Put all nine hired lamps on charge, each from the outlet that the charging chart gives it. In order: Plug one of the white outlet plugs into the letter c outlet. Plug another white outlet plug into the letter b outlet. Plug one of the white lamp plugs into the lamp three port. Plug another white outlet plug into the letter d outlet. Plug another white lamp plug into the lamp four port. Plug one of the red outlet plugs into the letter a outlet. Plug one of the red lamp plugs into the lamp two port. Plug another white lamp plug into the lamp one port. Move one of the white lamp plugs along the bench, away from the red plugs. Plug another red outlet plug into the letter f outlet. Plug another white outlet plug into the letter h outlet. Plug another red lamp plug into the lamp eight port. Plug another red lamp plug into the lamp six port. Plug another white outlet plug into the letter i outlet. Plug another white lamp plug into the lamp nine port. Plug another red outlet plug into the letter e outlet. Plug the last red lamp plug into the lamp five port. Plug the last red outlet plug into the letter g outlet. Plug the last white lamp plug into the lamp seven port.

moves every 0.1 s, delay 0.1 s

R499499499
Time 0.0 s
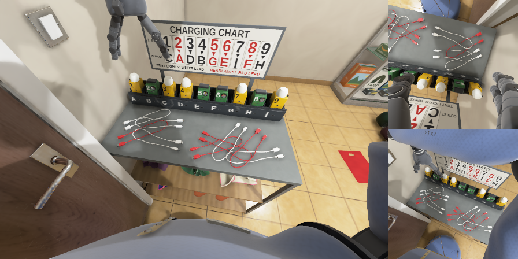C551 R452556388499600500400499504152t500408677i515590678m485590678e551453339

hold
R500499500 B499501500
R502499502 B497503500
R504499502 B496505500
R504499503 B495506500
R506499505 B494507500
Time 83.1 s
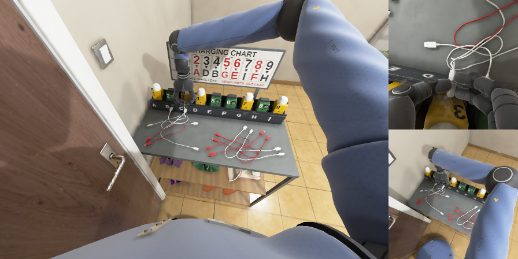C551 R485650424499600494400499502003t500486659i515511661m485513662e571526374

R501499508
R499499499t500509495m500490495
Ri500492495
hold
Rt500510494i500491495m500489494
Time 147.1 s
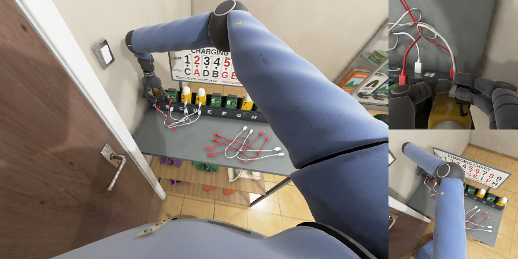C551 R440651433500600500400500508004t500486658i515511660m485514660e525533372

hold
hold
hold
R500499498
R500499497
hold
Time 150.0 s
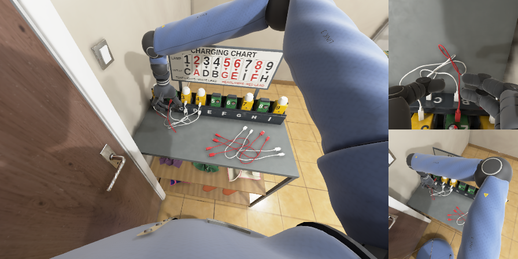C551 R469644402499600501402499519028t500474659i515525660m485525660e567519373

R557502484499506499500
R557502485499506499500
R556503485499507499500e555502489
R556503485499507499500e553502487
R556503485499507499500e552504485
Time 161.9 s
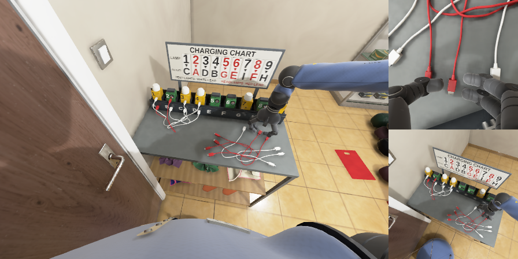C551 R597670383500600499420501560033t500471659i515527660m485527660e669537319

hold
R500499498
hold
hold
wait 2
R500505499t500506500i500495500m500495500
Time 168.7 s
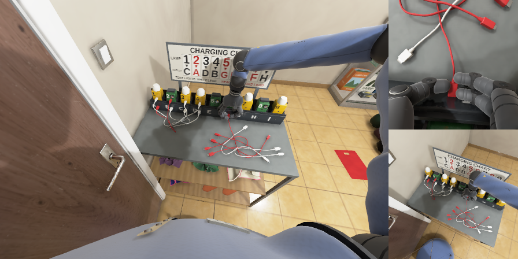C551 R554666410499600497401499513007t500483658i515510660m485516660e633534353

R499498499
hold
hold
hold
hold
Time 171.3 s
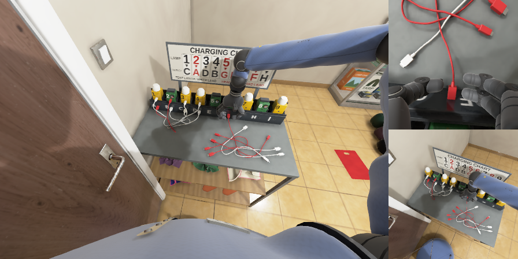C551 R553663405499600498401499513033t500472659i515527660m485527660e634533351

R501468465500513500500e519486484
R515471464500518500500e529488476
R529481470500521500500e534494471
R539496481499521499500
R540513494499520499500
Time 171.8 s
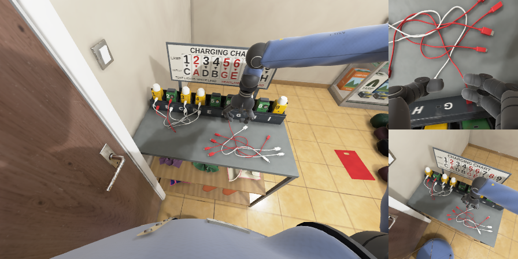C551 R561650389499600500409499541033t500472659i515527660m485527660e647526341

R533527506500518499500
R523533510500514499500
R514532509500510499500e502518501
R508526505501506500500
R505519503501502500500
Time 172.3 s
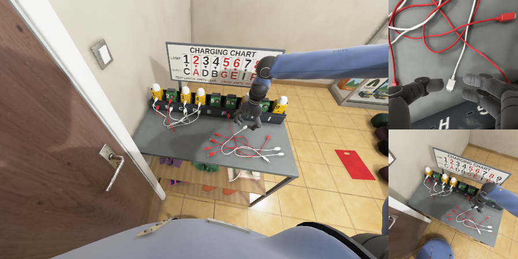C551 R575666392500600499423501564033t500472659i515527660m485527660e655536335

R504511501
R501504501
R499500499
hold
hold
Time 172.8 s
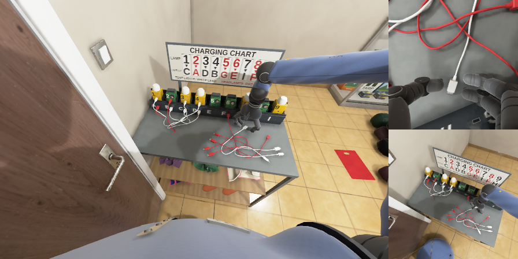C551 R577671393500600499424501565033t500472659i515527660m485527660e655539336

hold
R499504500t500504500i500496500m500496500
R499510501501500500500t500504498i500497499m500497498
R499511500t500503500i500497500m500497500
R499507500t500503499i500497499m500497499
Rt500507497i500494498m500493498
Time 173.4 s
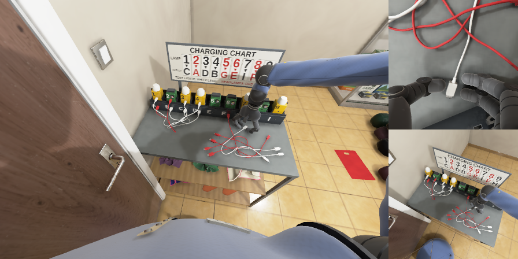C551 R577674393500600500424500565026t500475658i515524659m485524659e655541336

R499499499t500499500i500499500m500499500
Rt500501500i500498500m500498500
Rt500497502i500503501m500503501
Rt500502501i500497501m500497501
Rt500504501m500496501
Rt500505501i500496501
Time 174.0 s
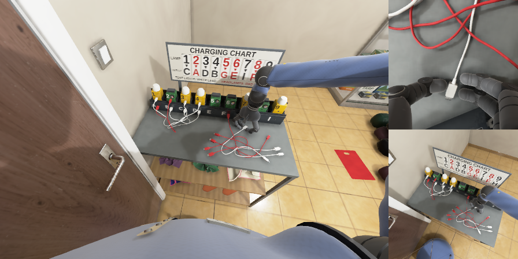C551 R577675393500600500424500565021t500477658i515521659m485521659e655542336

Rt500504500i500495500m500495500
Rt500503500i500495500m500495500
Rt500498500i500495500m500499500
Ri500495500m500501500
Ri500495500
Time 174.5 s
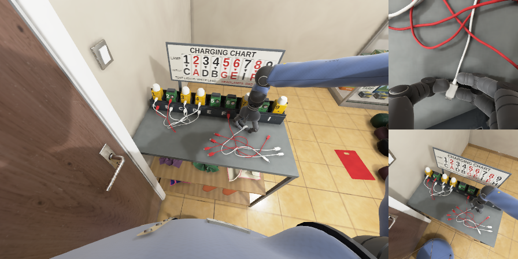C551 R577675393500600500424500565012t500481659i515514660m485516660e655542336

Ri500495500
Ri500495500
Ri500495500
Rt500502500i500499500m500499500
Rt500508497i500496497m500494498
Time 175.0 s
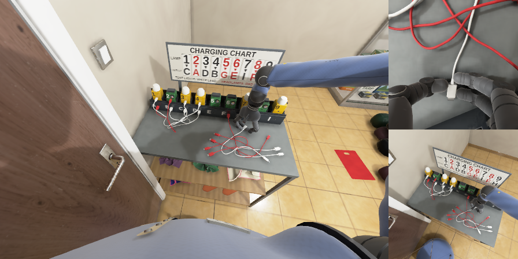C551 R577675393500600500424500565011t500479659i515509661m485517660e655542336

Rt500514493i500491494m500489495
R499498499t500517490i500487492m500486493
R499488499t500516491
R500476498500498500500e503487496
R504465494500491500500t500516491i500487493e508479490
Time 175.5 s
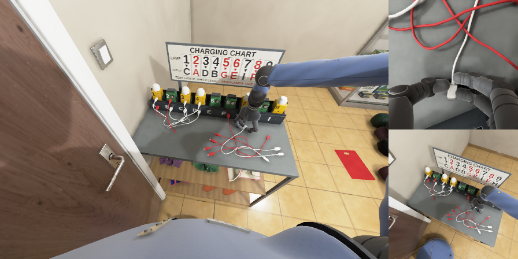C551 R577674393500600500424500565007t500482658i515508660m485515660e655541336

R509460489500482500500e514478483
R521469482500476501500m500486493e522485473
R533481480499474501500e527490467
R541495492499475501500
R540503510499478500500
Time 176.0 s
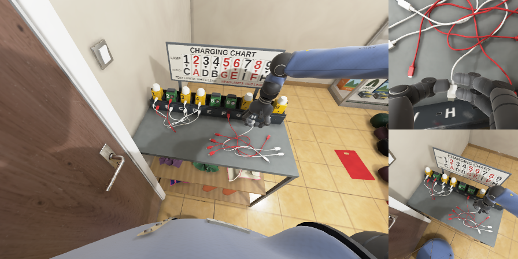C551 R586658387499600501407498536007t500483658i515508660m485515660e665531324

R528513519499485500500
R512518520500493500500
R504515518500497499500
R502508514e492503511
R501501507e496499505
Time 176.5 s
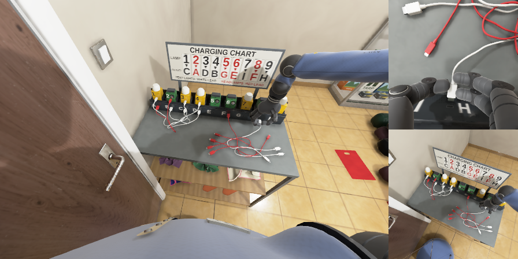C551 R598665395498600498401498512007t500483658i515508660m485515660e665534324

hold
hold
hold
hold
hold
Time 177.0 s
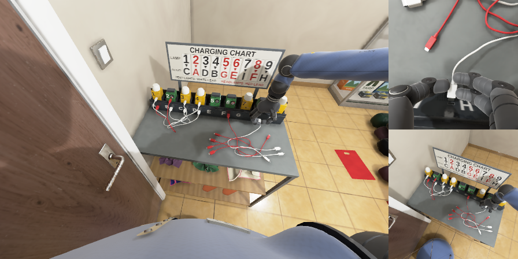C551 R599665397498600499401498513007t500483658i515508660m485515660e665533324

hold
R499499500
hold
hold
hold
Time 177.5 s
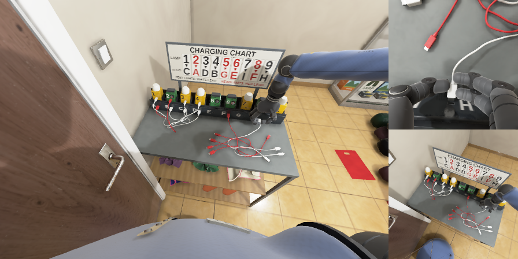C551 R599665397498600499401498513007t500483658i515508660m485515660e665533324

hold
R498498500501499499500
R499498501
R500498503
R500498504
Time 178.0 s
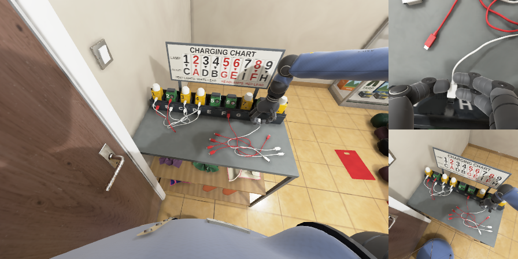C551 R599665398499600500401499512007t500483658i515508660m485515660e664533325

R500499504
R500499504
R500498505
R501498507
R501498508
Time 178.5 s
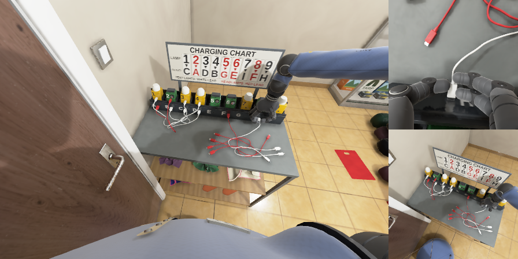C551 R599665400499600499401499512006t500483658i515508660m485515660e663534326

R501498509
R500498507
R499499499500500500500
R499499499
hold
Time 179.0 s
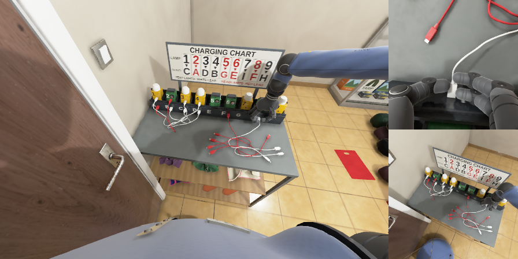C551 R600665401499600499401499512006t500483659i515508660m485515660e663534327

R499498500
hold
hold
hold
R499498499
hold
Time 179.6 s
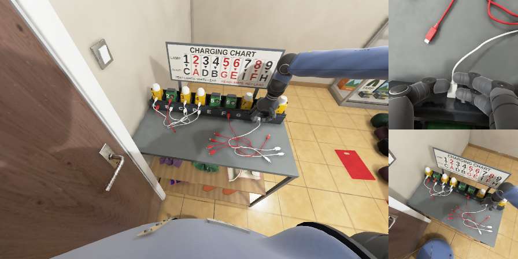C551 R600665401499600499401499512006t500483659i515508661m485515660e663534326

R499498498
hold
hold
Rt500517490i500486492
Rt500512493i500492494m500490495
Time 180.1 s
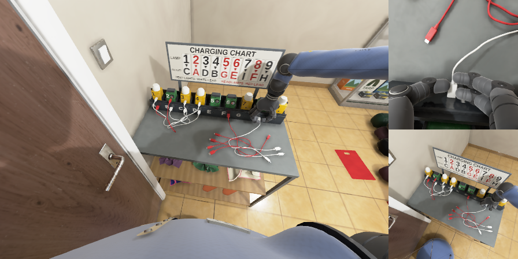C551 R600665400499600499401499512006t500483659i515508661m485515660e663534326

Rt500501498i500505498m500500498
Rt500492501i500513499m500508500
Rt500490502i500515500m500509500
Rt500490502i500513501m500509500
Rt500496499i500506500m500504500
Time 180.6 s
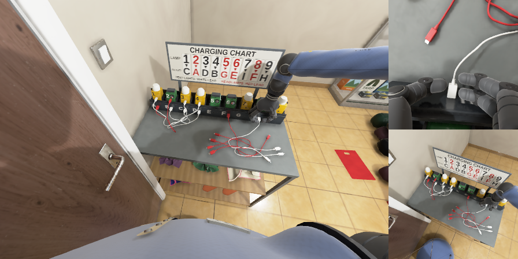C551 R600665400499600499401499512027t500474660i515522660m485524660e663534326

Rt500500499i500502500
hold
Rt500501500
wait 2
R498498498
R497494492
R496489484500501500500
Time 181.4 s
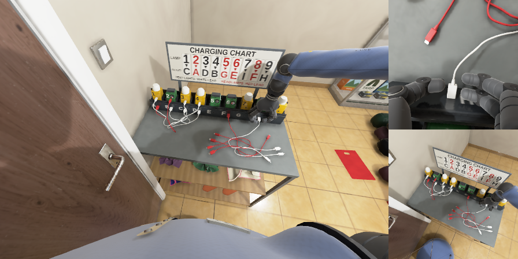C551 R599665399499600499401499512028t500474659i515524660m485525660e664533325

R496480476501505500500
R495474471501511500500
R499480466500518500500e515495478
R505493463499523499500
R511510468499524499500
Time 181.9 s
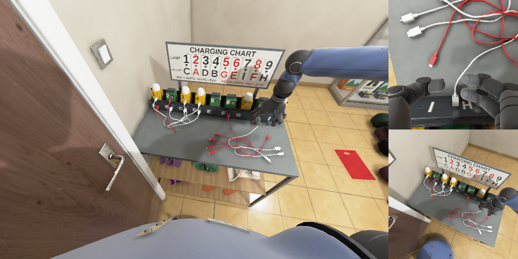C551 R599656384500600501407499536028t500474659i515524660m485525660e672531314

R515523477499521500500
R515527484499515500500
R512523488500509500500
R508517491500504500500e506509492
R506512493e504506494
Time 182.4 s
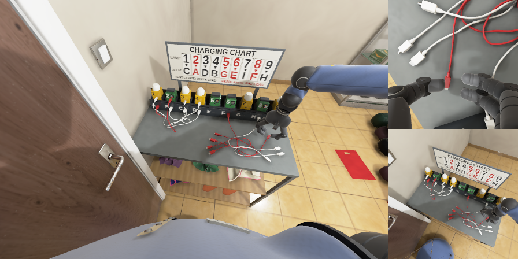C551 R606668375500600500419500558028t500474659i515524660m485525660e677538307

R503506495e503502496
Re502504497
hold
hold
hold
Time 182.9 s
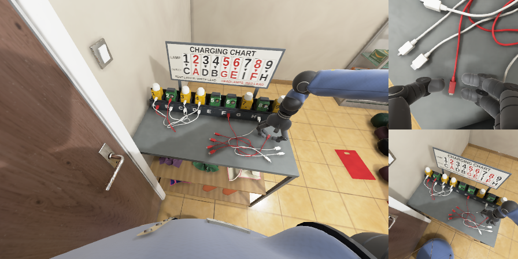C551 R607670374500600500418500558028t500474659i515524660m485525660e678539307

hold
R500505500t500505500i500495500m500495500
R501510501
R500510501m500495500
R500506500t500502498i500498499m500498499
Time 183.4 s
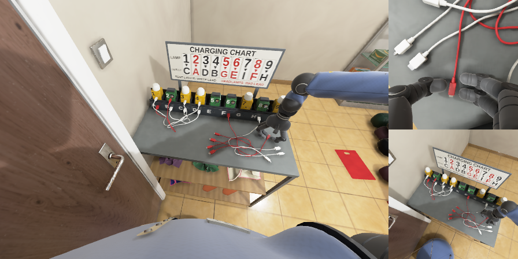C551 R608674375500600500418500558019t500478659i515520660m485520660e677541308

R499502499t500501500i500499500m500499500
Rt500501499i500498499m500498499
Rt500503498i500496499m500496499
R499500499t500505497i500495498m500495498
Rt500505498i500495499m500495499
Rt500509496i500492497m500492497
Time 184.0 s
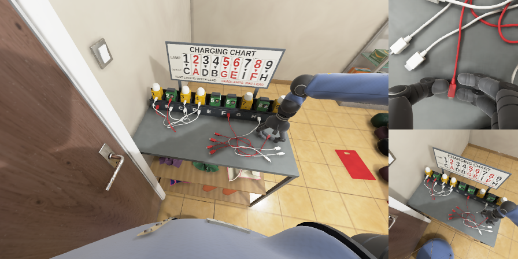C551 R608674375500600500418500558012t500482656i515516658m485516658e677541308

R499497499t500511495i500490496m500490496
R499487499t500511495i500490496m500490496
R499475499501499500500t500512494i500490496m500489495e503488493
R498461499501493500500t500512494m500488495
R495452501500486500500t500513493i500490496m500487495
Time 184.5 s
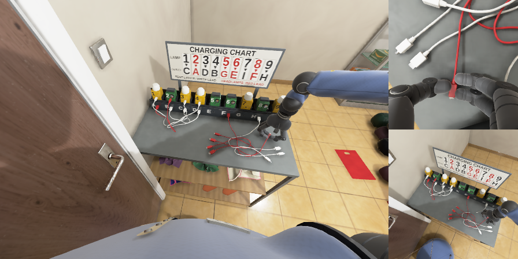C551 R608667374500600501417499556005t500485656i515511658m485514659e678536305

R485453509499480500500
R476460518499477500500t500514493i500489495
R475475532499478500500t500514492m500486493e479484532
R481490541499481500500e475487536
R492498542499487500500
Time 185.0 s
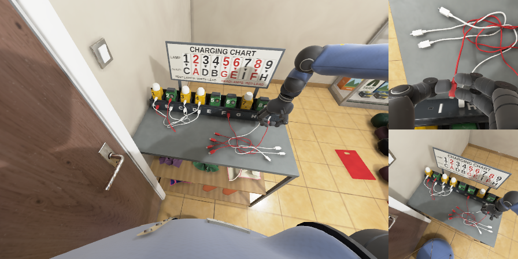C551 R599650385499600500403499522005t500486658i515511659m485514660e670528316

R502501535500493500500
R505500526
R503500517
R500499509501500500500
hold
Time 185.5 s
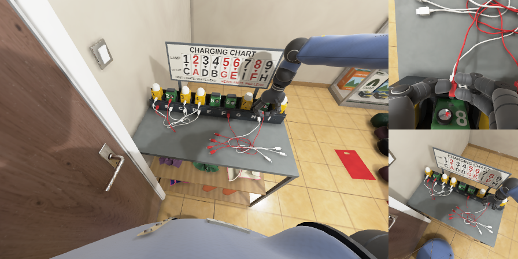C551 R600650400498600499401499513005t500486658i515511659m485514660e665528322

hold
hold
hold
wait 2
R500498498
hold
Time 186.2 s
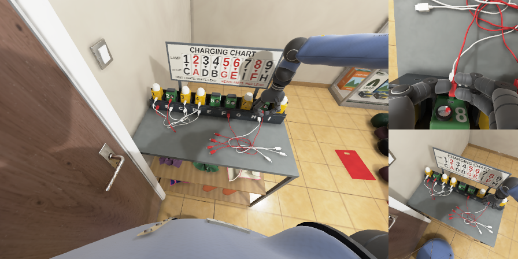C551 R600650401498600500401498513005t500486658i515511659m485514660e665528322

hold
hold
R499499500500499499500
R499499501500499498500
R498498502500498497500
R498498502500498497500
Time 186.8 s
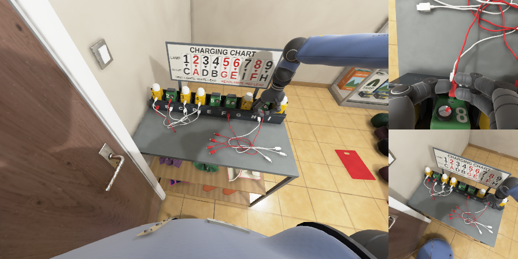C551 R600651401500600499401500512005t500486658i515511659m485514660e664528323

R499498503500499498500
R501499503
R501499504
R500499504
R500498505e495497505
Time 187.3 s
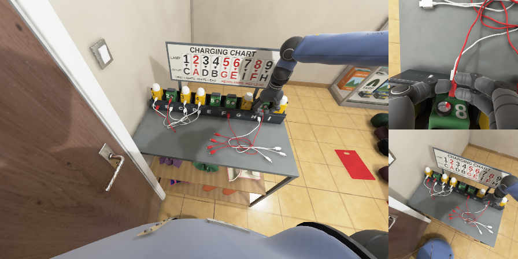C551 R600651403502600499401502510005t500486658i515511659m485514660e662527326

R500498506e495497505
R500498507e496501505
R500498508
R500498507
R499499499500500500500
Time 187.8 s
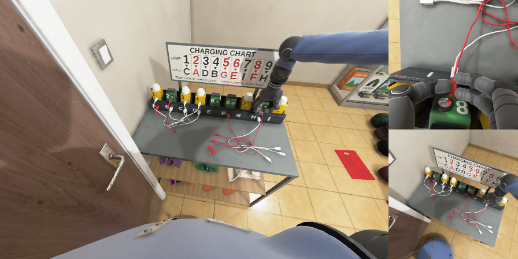C551 R601651405502600499401503510005t500486658i515511659m485514660e661527328

hold
hold
Rt500515491i500488493m500485493
R499498500
hold
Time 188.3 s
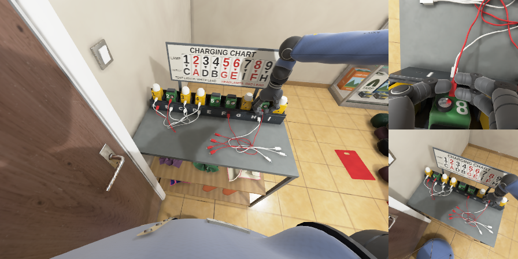C551 R601651405502600499401503510005t500486658i515511659m485514660e661526327

hold
R498499499
R498499498
R499499497
hold
hold
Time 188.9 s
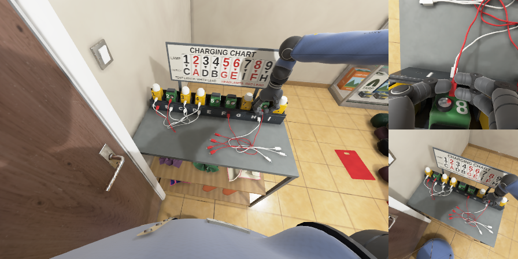C551 R601651404502600499401503510004t500485658i515511659m485514660e661526327

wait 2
Rt500511493i500492495m500490494
Rt500500499i500503499m500500498
Rt500490502i500512500m500509499
R499498499t500488501i500514501m500511500
Rt500488501m500510501
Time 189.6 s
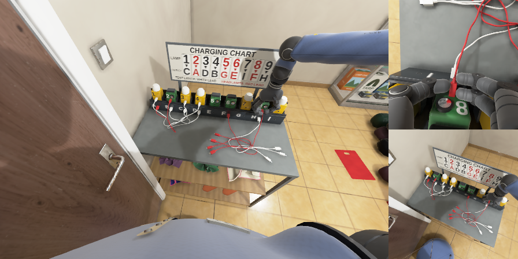C551 R601651404502600499401503510015t500481659i515517659m485518659e661527327

Rt500495500i500505501m500505501
Rt500499500m500501500
Rt500501500
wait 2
R497495490
R495492478501499500500
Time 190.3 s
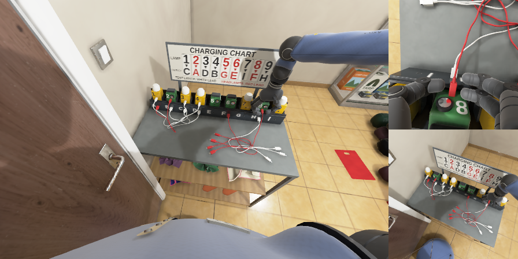C551 R601651404502600499401503510029t500474659i515525660m485525660e661526327

R488490466501493500500
R480490458500486500500e508494488
R466493459499480500500
R454497465499476500500
R448502469499473500500
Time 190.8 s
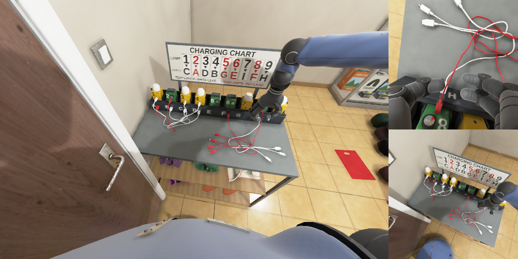C551 R591647388502600501400502491029t500474659i515525660m485525660e665524322

R447503471499471501500e480498522
R447503478499468501500e477496525
R446503487499466501500e469497531
R444507494499465501500e463500535
R444511498499465501500e462504535
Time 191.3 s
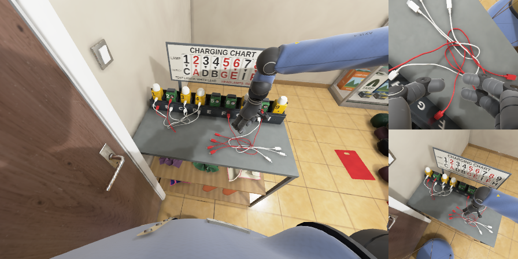C551 R564649375502600501421502439029t500474659i515525660m485525660e652522335

R449519501499468501500e463511533
R456527503500473501500e464517530
R469531506500480501500e475521522
R483532510500486501500e485522514
R493528510500493501500e492519508
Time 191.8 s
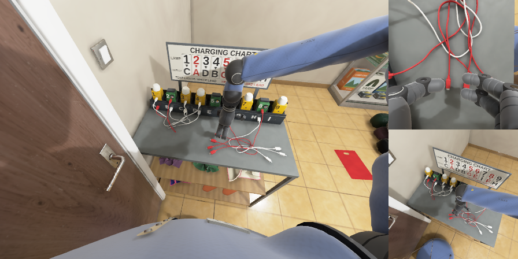C551 R540661376501600500464501407029t500474659i515525660m485525660e631527353

R496520507
R497510504501500501500
hold
hold
hold
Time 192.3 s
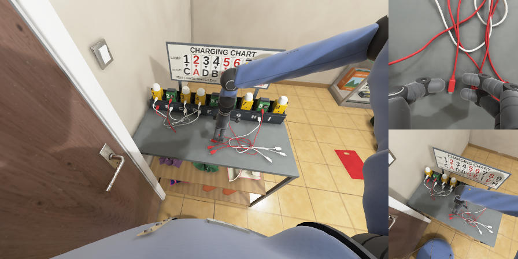C551 R537670380500600500470500405029t500474659i515525660m485525660e628533356

R499505500t500503500i500497500m500498500
R499510500500501500500t500505500i500495500m500495500
R499509500
R500504500t500501499i500499499m500499499
R501501502t500505497i500495497m500496498
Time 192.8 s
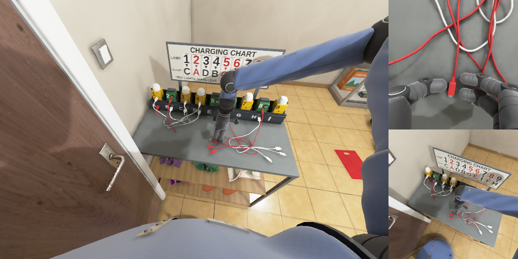C551 R537674380500600500469500405020t500478659i515521660m485521660e628535356

R502500505t500509495i500492496m500493497
R502500506t500509496i500492497
R502500506m500494499
R500500502t500494504i500505503m500504503
R499501498t500492505i500507504m500505504
